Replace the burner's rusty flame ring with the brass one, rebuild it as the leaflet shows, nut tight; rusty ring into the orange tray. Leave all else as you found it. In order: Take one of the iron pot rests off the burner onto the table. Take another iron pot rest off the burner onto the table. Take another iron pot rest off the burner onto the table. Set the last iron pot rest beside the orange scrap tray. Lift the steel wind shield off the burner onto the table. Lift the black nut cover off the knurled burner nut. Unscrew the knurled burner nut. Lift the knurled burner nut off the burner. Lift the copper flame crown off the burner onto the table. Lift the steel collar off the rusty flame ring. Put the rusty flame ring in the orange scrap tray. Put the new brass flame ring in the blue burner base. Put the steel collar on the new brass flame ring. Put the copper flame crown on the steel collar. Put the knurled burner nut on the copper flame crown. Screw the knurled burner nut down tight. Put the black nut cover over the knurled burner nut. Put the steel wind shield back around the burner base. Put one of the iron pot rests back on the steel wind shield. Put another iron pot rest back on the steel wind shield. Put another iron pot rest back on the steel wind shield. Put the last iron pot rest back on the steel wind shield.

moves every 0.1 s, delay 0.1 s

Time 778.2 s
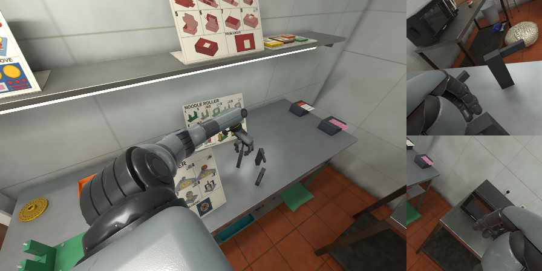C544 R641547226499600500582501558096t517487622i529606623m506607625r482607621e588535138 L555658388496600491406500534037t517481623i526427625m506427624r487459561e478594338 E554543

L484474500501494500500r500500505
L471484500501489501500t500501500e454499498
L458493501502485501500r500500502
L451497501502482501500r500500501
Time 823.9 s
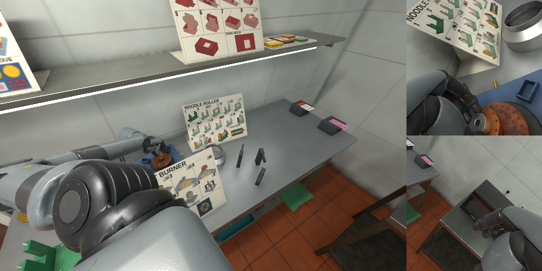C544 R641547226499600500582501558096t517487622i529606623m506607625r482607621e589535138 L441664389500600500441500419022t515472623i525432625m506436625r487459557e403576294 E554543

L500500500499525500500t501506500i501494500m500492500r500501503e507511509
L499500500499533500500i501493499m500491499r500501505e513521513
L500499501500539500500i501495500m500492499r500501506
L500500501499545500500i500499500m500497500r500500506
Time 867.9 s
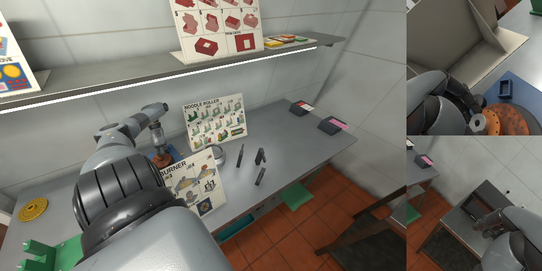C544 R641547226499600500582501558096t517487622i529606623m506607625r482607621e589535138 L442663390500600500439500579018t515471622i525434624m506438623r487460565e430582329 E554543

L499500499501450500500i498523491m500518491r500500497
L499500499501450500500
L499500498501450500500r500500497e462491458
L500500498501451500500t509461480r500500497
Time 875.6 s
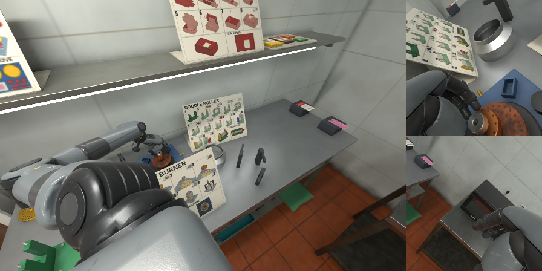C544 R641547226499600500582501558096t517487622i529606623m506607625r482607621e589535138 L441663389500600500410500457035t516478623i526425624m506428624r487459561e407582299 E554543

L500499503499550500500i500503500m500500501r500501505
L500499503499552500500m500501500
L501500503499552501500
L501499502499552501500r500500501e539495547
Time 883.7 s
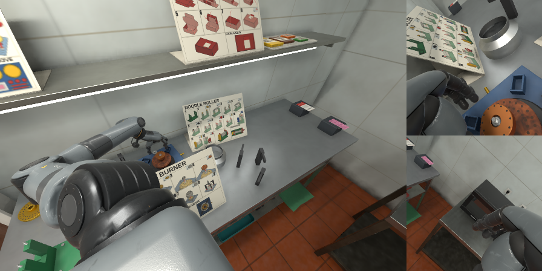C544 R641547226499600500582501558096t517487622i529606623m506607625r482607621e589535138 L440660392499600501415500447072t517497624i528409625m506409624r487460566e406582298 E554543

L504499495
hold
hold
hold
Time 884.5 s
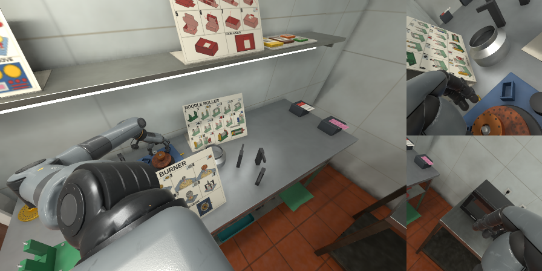C544 R641547226499600500582501558096t517487622i529606623m506607625r482607621e589535138 L442662389500600500413500451065t517494624i527411624m506413624r487460566e407584298 E554543

L500513500500499500500t500496500i499506500m500505500
L500509499t500496500m500505500
Lt500496500i500505500m500505500
L500501500t500496500i499505500m500505500
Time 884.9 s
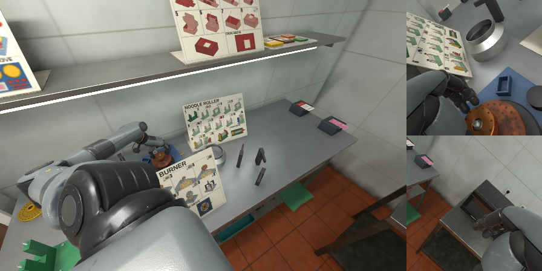C544 R641547226499600500582501558096t517487622i529606623m506607625r482607621e589535138 L442667389500600499413500451054t517489624i527417625m506419625r487460566e409586299 E554543

Lt499496500i500505500m500505500
Lt499496500i500505500m500505500
Lt499500500i500501500m500501500
Lt501490499i500504500m500504499r500500499
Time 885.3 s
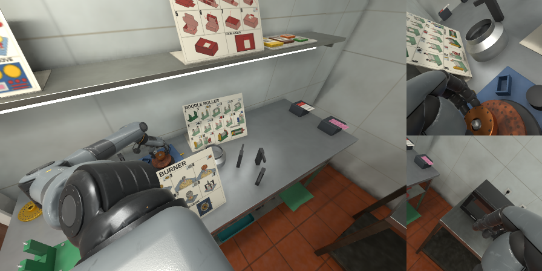C544 R641547226499600500582501558096t517487622i529606623m506607625r482607621e589535138 L442667389500600500413500450049t517487624i526421625m506422625r487460566e409586299 E554543

Lt502479497i499508499m500508498r500500497
Lt502473494i499512498m500512496
L500498500t502474495i499512498r500500497
L500490500t502473494i499515498m500515496r500500497
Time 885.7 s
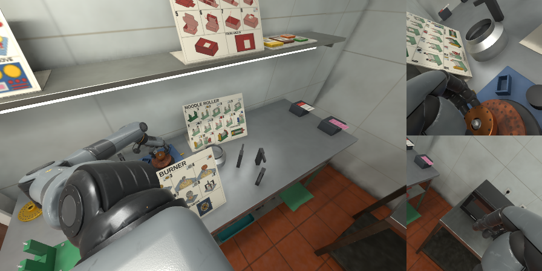C544 R641547226499600500582501558096t517487622i529606623m506607625r482607621e589535138 L442667389500600499413500450046t517484623i526422625m506423624r487460563e409586299 E554543

L500481500e493488498
L498475497500501500500r500500497e491485496
L494475491500503500500r500500497e491486492
L486485480500509499500e492492487
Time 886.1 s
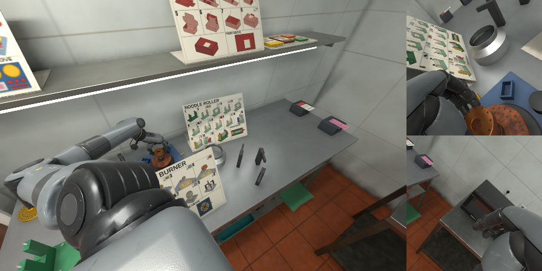C544 R641547226499600500582501558096t517487622i529606623m506607625r482607621e589535138 L440658388500600500412500452046t517485624i526422625m506423624r487460560e405580296 E554543

L478497471499515499500r500499497
L473503466499517500500
L472506464500517500500
L472507462500518500500t503473494r500499499e498505481
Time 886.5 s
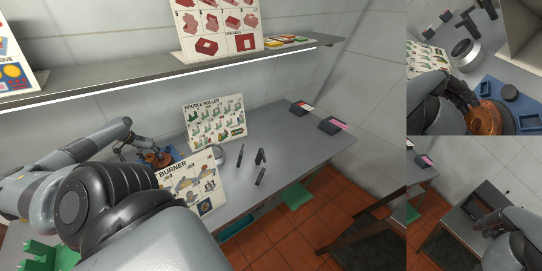C544 R641547226499600500582501558096t517487622i529606623m506607625r482607621e589535138 L429658374500600500403500474046t517485624i526422625m506423624r487459557e402580288 E554543

L472507462499518500500e500508482
L473509464499517500500e500506486
L475512467499517500500e503510488
L481516475499513500500e505513494
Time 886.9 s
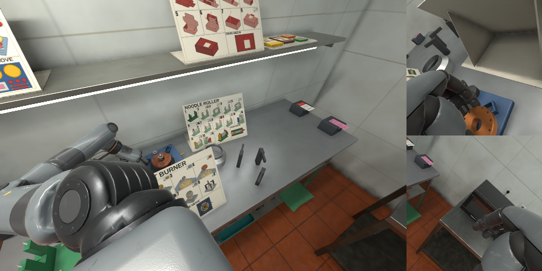C544 R641547226499600500582501558096t517487622i529606623m506607625r482607621e589535138 L416663357500600500400500503046t517485624i526422625m506423624r487458557e403583281 E554543

L487521484499508500500
L493525491499504500500
L496528495
L498531497
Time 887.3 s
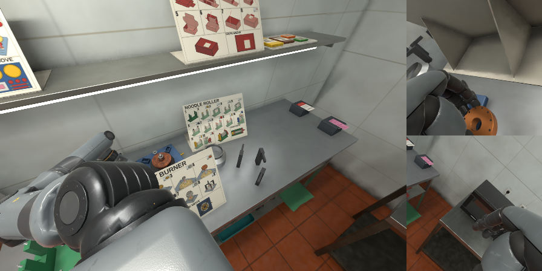C544 R641547226499600500582501558096t517487622i529606623m506607625r482607621e589535138 L414673353501600499400501509046t517485624i526422625m506423624r487458557e405588281 E554543

L500531499
L500528499
L500523500
L500516500
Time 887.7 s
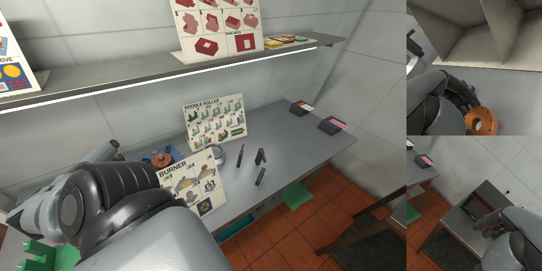C544 R641547226499600500582501558096t517487622i529606623m506607625r482607621e589535138 L413686353501600499400501508046t517485624i526422625m506423624r487458557e410594286 E554543

L500510500
L500505499
hold
hold
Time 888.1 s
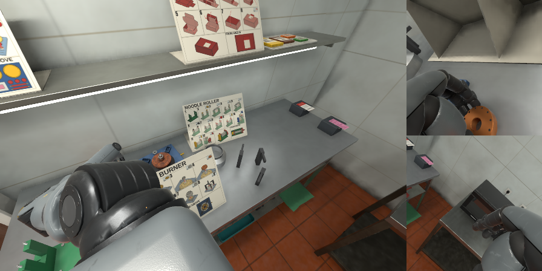C544 R641547226499600500582501558096t517487622i529606623m506607625r482607621e589535138 L413689353500600499400500509046t517485624i526422625m506423624r487458557e411596287 E554543

hold
Lt502479496i499510498m500510497r500499500
Lt501493499i500504499m500504499r500499500
Lt500501500i500499500m500499500r500501500
L500498500t500501500i500499500m500499500r500501500
L500490500t500501500i500498500m500498500
L501481501t500502500i500498500m500498500
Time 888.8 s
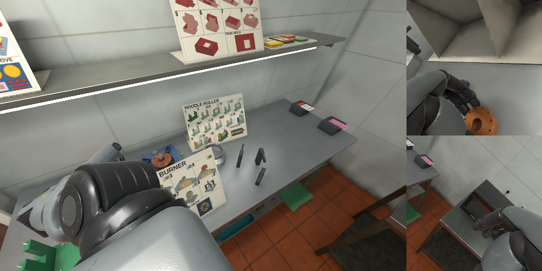C544 R641547226499600500582501558096t517487622i529606623m506607625r482607621e589535138 L413687353500600499400500508050t517487624i527420625m506422624r487458557e410595286 E554543

L503474503t500505500i501495500m500495500r500500502
L506472508500501500500t500506500i501494500m500493500r500501505
L514475519500504500500r500501507
L522480530500506500500t500502500r500502506
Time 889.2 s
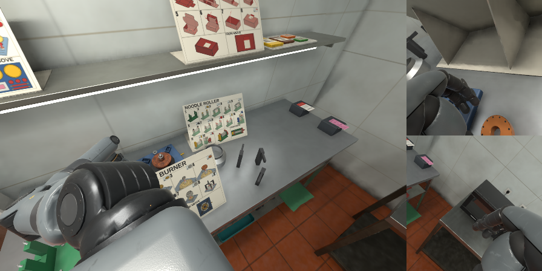C544 R641547226499600500582501558096t517487622i529606623m506607625r482607621e589535139 L418674359500600500401500512062t517492624i527414625m506415624r487459562e408591286 E554543

L527482537500508500500r500501505e506496533
L529484539500508500500e509496537
L529484538500507499500r500500502
L528484537500507499500
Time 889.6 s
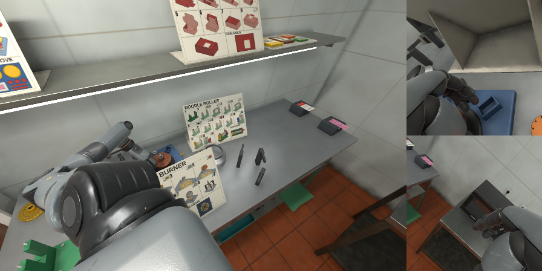C544 R641547226499600500582501558096t517487622i529606623m506607625r482607621e589535138 L431667375501600499403501524063t517493624i527414625m506414624r487460566e412590300 E554543

L527484535500507500500
L525485533500507500500
L519489526500505500500
L513493518500503500500
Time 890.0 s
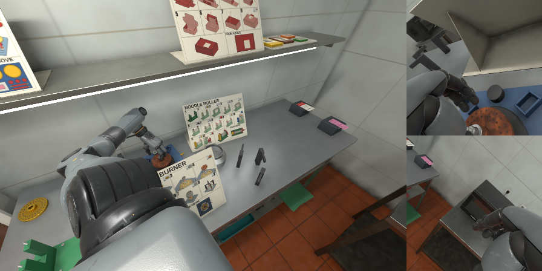C544 R641547226499600500582501558096t517487622i529606623m506607625r482607621e589535138 L440662387501600499405501532063t517493624i527414625m506414624r487460566e420589315 E554543

L506496508
L502498502
hold
hold
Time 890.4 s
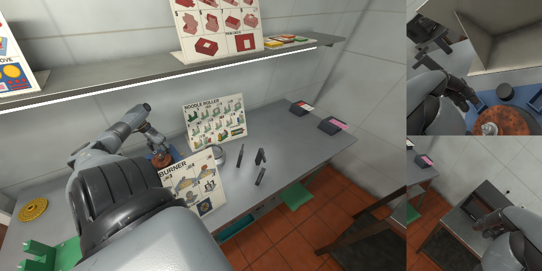C544 R641547226499600500582501558096t517487622i529606623m506607625r482607621e589535138 L442661390501600499406501533063t517493624i527414625m506414624r487460566e422589318 E554543

hold
Le496491502
Le493484505
Le494482506
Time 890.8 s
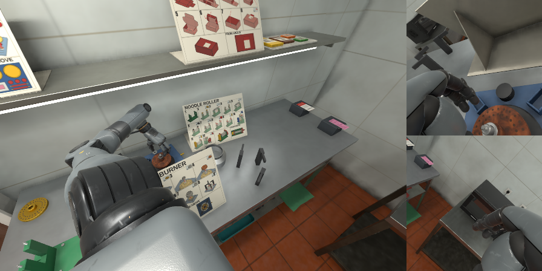C544 R641547226499600500582501558096t517487622i529606623m506607625r482607621e589535138 L441661390500600499406501533063t517493624i527414625m506414624r487460566e421585319 E554543

hold
hold
hold
hold
L501506500501501500500t500495500i499505500m500505500
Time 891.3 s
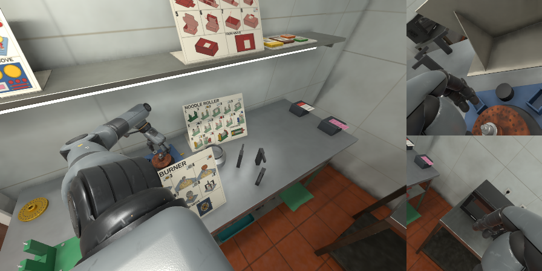C544 R641547226499600500582501558096t517487622i529606623m506607625r482607621e589535138 L441661390501600499406501533063t517493624i527414625m506414624r487460566e420582320 E554543

L501512500
L501518500t500495500i499505500m500505500
L500520501500500501500t500496500i500505500m500505500
L500516501t500496500i500505500m500505500
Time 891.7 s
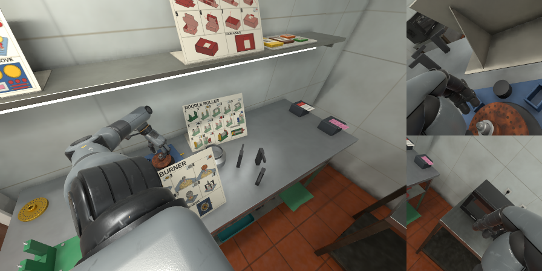C544 R641547226499600500582501558096t517487622i529606623m506607625r482607621e589535138 L442668390500600500406500534052t517488624i527420625m506420625r487460566e424586321 E554543

L500510500t500496500i500505500m500505500
L500505499t500496500i500505500m500505500
Lt500496500i500505500m500505500
Lt500496500i500505500m500505500
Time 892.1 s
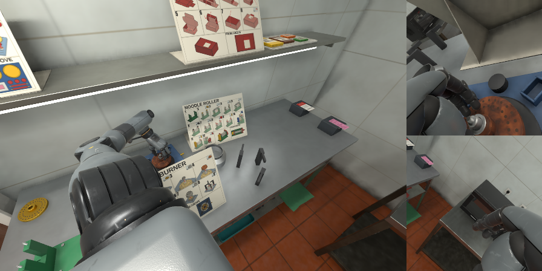C544 R641547226499600500582501558096t517487622i529606623m506607625r482607621e589535138 L442671390500600500406500534041t517483624i526426625m506426624r487460566e425587322 E554543

Lt500496500i500505500m500505500
Lt500496500i500505500m500505500
Lt500496500i500505500m500505500
Lt500495500i500505500m500505500
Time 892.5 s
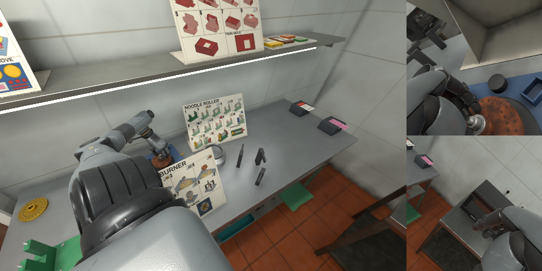C544 R641547226499600500582501558096t517487622i529606623m506607625r482607621e589535138 L442671390500600500406500534032t517479624i526431625m506431625r487460566e425587322 E554543

L500500500t500495500i500505500m500505500
Lt500495500i500505500m500505500
Lt500495500i500501500m500505500
Lt500499500i500501500m500501500
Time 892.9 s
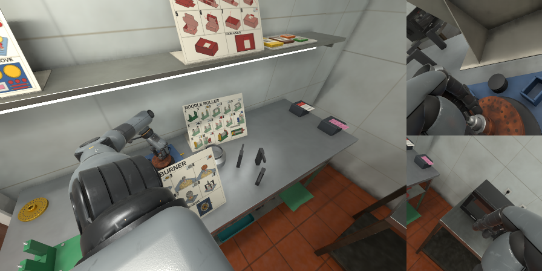C544 R641547226499600500582501558096t517487622i529606623m506607625r482607621e589535138 L442671390500600500406500534022t517474624i525435625m506437625r487460566e425587322 E554543

Lt501491498i500505499m500504498r500500499
Lt501483495i499510497m500507496r500500497
Lt502477492i499513496m500511495
Lr500500497
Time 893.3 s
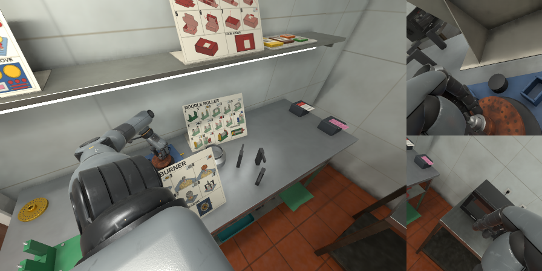C544 R641547226499600500582501558096t517487622i529606623m506607625r482607621e589535138 L442671390500600500406500534019t517472623i525436625m506437624r487460564e425587322 E554543

L499498500t503478493i499514495m500512495r500500497
L500490500e493492499
L500481500i499515495r500500497
L500473499m500510496r500500497
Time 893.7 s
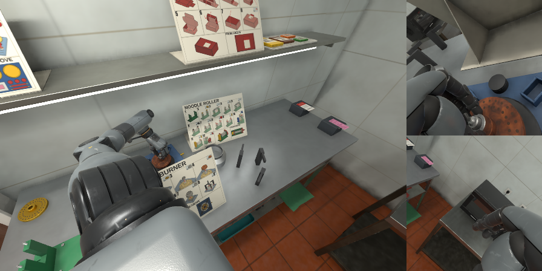C544 R641547226499600500582501558096t517487622i529606623m506607625r482607621e589535138 L442668390500600500406500534018t516472623i525436625m506439624r487460561e422584321 E554543

L499470498500501500500
L494480494500506500500
L488493491500511499500r500499499
L483504489499514499500
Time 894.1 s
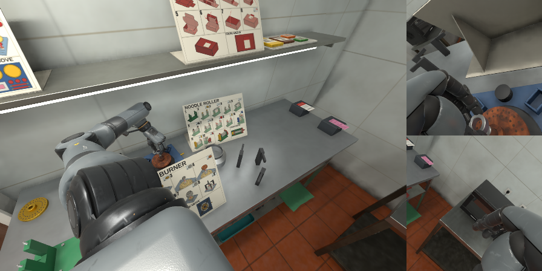C544 R641547226499600500582501558096t517487622i529606623m506607625r482607621e589535139 L440658388500600501408499540018t516472623i525436625m506439624r487460559e418580319 E554543

L481511487499517500500
L480513485500518500500t504478493r500499499
L480513484500517500500
L480513484500517501500
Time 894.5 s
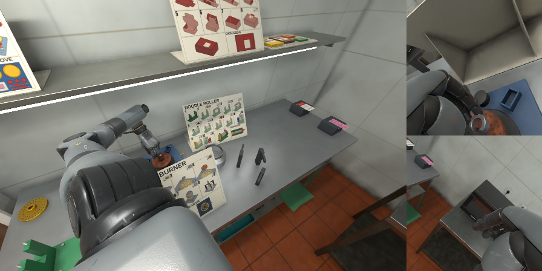C544 R641547226499600500582501558096t517487622i529606623m506607625r482607621e589535138 L430664381501600500423500564018t517472623i525436625m506440624r487459557e419581319 E554543

L481514485500517501500m500509496r500499499
L484516488499515500500
L488520491499513500500
L492524494
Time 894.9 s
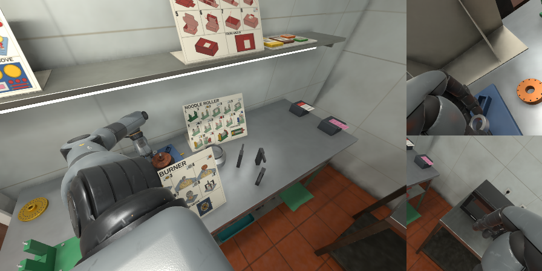C544 R641547226499600500582501558096t517487622i529606623m506607625r482607621e589535139 L424670376501600500438500579018t517472623i525436625m506440624r486458556e422584321 E554543

L495527497500502501500
L497526499
L499523499
L500517500
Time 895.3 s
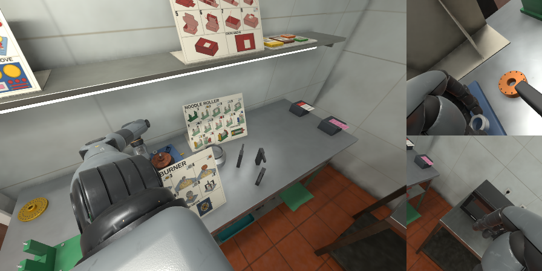C544 R641547226499600500582501558096t517487622i529606623m506607625r482607621e589535138 L422681375500600500442500581018t517472623i525436625m506440624r486458556e431590324 E554543

L500511500
L500505500
hold
hold
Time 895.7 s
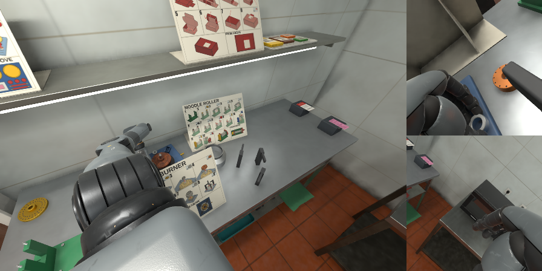C544 R641547226499600500582501558096t517487622i529606623m506607625r482607621e588535138 L422685375500600500442500581018t517472623i525436625m506440624r486458556e434592327 E554543

hold
Lt502483495i499511497m500507497
L499501500t500494499i500504499m500502499
Lt500501500i500499500m500499500
L499499500t500501500
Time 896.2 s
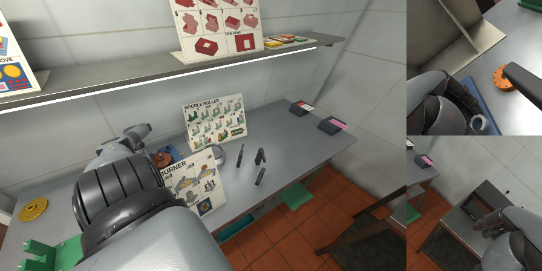C544 R641547226499600500582501558096t517487622i529606623m506607625r482607621e589535138 L422685375500600500442500581019t517473624i525436625m506439624r486458556e434592327 E554543

L499491500t500502500i500498500m500498500
L500480500t500502500i500498500m500498500
L503473499500498500500t500505500i501494500m500492500r500501502e471482486
L508473499500494500500t500510500i501489500m500486500r500501505
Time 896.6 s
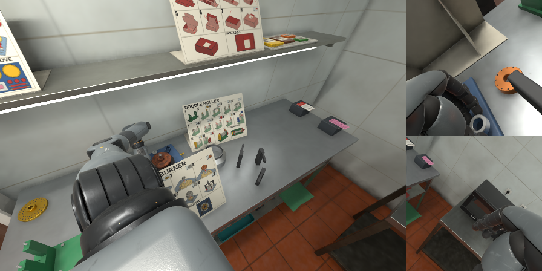C544 R641547226499600500582501558096t517487622i529606623m506607625r482607621e589535138 L422678375499600500441499581026t517476624i525433625m506436624r486458557e425587321 E554543

L514480499500489499500t500514500i501485500m500482500r500501505
L519487500500484499500t500510500i501489500r500501505
L521491500500482499500r500501505
L521491501500482499500r500501505
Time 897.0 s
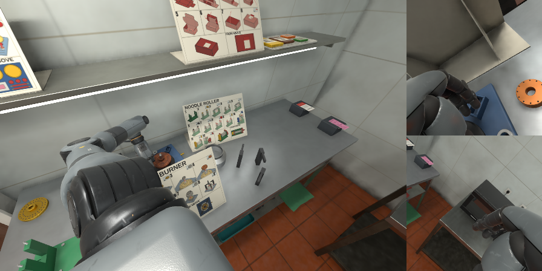C544 R641547226499600500582501558096t517487622i529606623m506607625r482607621e589535138 L429671375500600500425500566053t517488624i527419625m506418624r487459563e417583316 E554543

L519492502500482500500
L517492505500481500500
L514491509501481499500e493496494
L512492513501482499500
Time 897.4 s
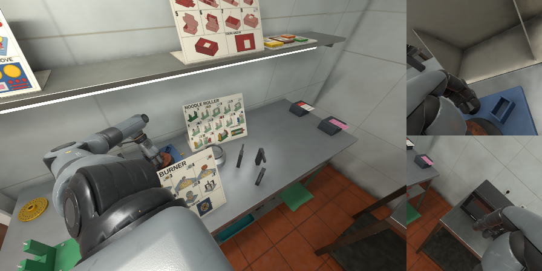C544 R641547226499600500582501558096t517487622i529606623m506607625r482607621e589535138 L437667376499600500411500545054t517489624i527418625m506418624r487460566e413582311 E554543

L509492517500482500500
L507492519500482500500
L506492520501482499500
L505492518501484499500
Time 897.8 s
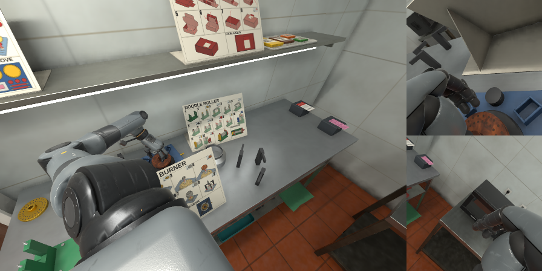C544 R641547226499600500582501558096t517487622i529606623m506607625r482607621e589535138 L440664384499600500402500519055t517489624i527418625m506418624r487460566e413582311 E554543

L504493515500487500500
L502496510500491500500
L501499505
L500500501501499500500
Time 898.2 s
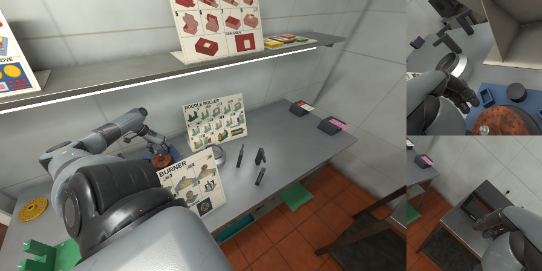C544 R641547226499600500582501558096t517487622i529606623m506607625r482607621e589535138 L442661390500600500400500501055t517489624i527418625m506418624r487460566e413582312 E554543

L500500500
hold
Lt500497500i500503500m500502500
L500505499t500494500i500505500m500505500
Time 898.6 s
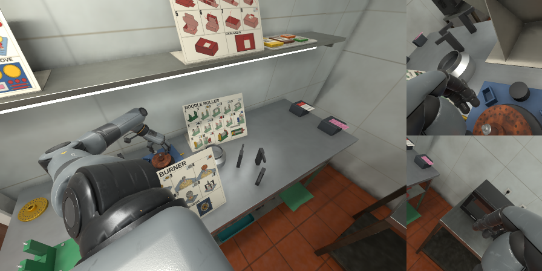C544 R641547226499600500582501558096t517487622i529606623m506607625r482607621e589535138 L442661390500600500400500501054t517488624i527419625m506418624r487460566e413582311 E554543

L499511499
L499517500499500500500t500495500i500505500m500505500
L499521500t500496500i500505500m500505500
L499522500t500496500i499505500m500505500
